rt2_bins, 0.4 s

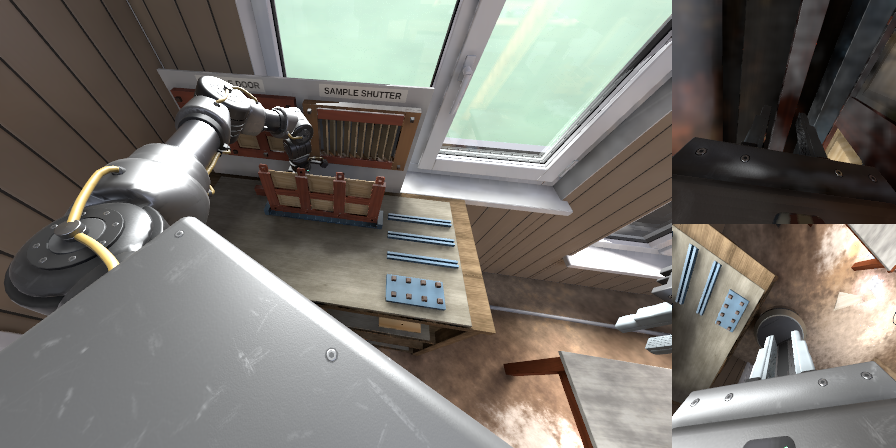R 380 -259 390, 0 0 -100, -29 -96 0, 22. L 561 502 56, 0 0 -100, -90 -44 0, 36. Base. Head 34 54. Camera 111 41 709, 48 33 -81, 56 -83 0

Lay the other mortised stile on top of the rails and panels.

0 128 128 128 128 128 128 204 128 128 116 128 128 128 172 128 128 128 128 128
